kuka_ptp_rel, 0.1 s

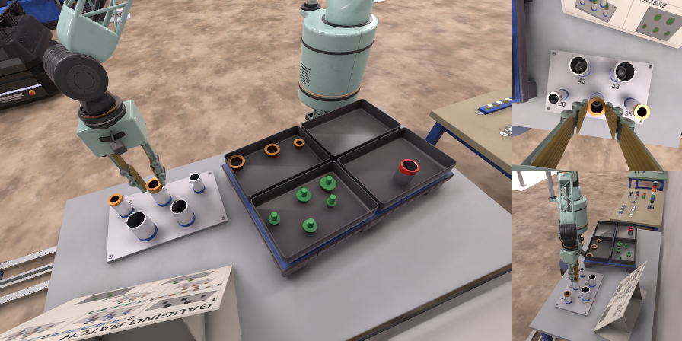R joints 155 60 73 0 47 -66, -840 -396 126, 1 0 -100, -100 -1 -1, 44. Torso joints 223. Base. Camera -647 -920 666, 16 62 -77, 94 -32 -7

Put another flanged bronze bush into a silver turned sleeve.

PTP_REL {A1 0.05, A2 0.12, A3 0.28, A4 0.17, A5 -0.64, A6 -0.18}
GRIP(34.8)
